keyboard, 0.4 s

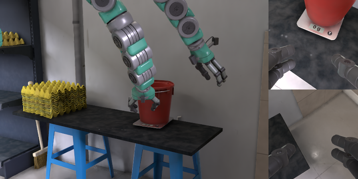R 285 222 1211, 49 82 29, 46 4 -89, 54, tips 0 -36 145, 12 35 147, -12 35 147. L 37 375 1378, 5 74 67, 100 0 -7, 55, tips 0 37 146, 12 -35 147, -12 -35 146. Camera 897, 0 21 98, 100 1 0

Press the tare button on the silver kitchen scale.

esc
